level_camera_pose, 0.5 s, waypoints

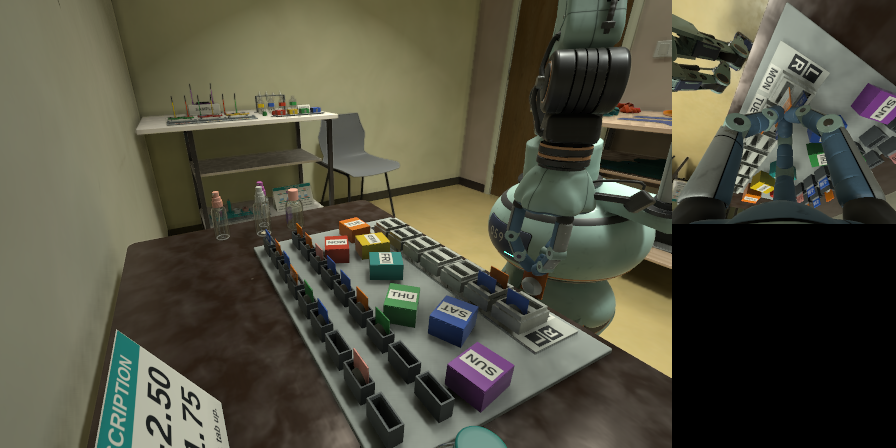R 294 266 443, 0 100 0, -91 0 -42, 0, tips 0 -8 147, 6 5 146, -6 5 146. Base. Camera 376, -1 40 92, 100 3 0
R573566361500600500409500458000t500500500i500500500m500500500 B500500500

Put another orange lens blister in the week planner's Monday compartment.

R573576361500600500410500457000t500511494i488491493m511492493
